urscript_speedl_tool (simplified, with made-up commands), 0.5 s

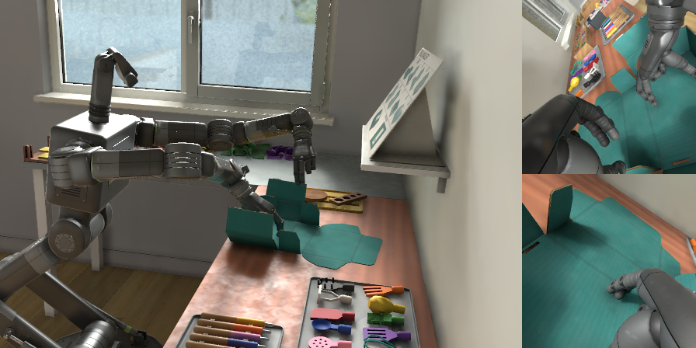R 39 715 1645, 6 99 10, 95 -3 -30, 95, tips 19 -9 124, 23 101 125, 9 99 124, -10 40 66, -21 39 60. L 159 581 1764, 12 98 -15, 10 14 98, 24, tips 15 -27 124, 24 -66 125, 6 -66 125, -10 -40 66, -22 -39 60. Base. Camera 731, 1 30 95, 100 -4 0

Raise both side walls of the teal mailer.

right: speedl(in_tool([-0.067, 0.017, -0.005, 0.03, -0.01, -0.21]), a=5)
right: rq_move(34)
right: set_thumb([-0.007, 0.004, 0.000])
right: set_index([0.000, 0.000, 0.000])
right: set_middle([-0.002, 0.004, 0.002])
right: set_ring([0.000, 0.000, 0.000])
right: set_little([0.000, 0.000, 0.000])
left: speedl(in_tool([0.110, 0.114, -0.028, 0.58, 0.02, 0.11]), a=5)
left: rq_move(192)
left: set_thumb([0.000, 0.000, 0.000])
left: set_index([0.000, 0.000, 0.000])
left: set_middle([0.000, 0.000, 0.000])
left: set_ring([0.000, 0.000, 0.000])
left: set_little([0.000, 0.000, 0.000])
set_base([0.000, 0.000, 0.002])
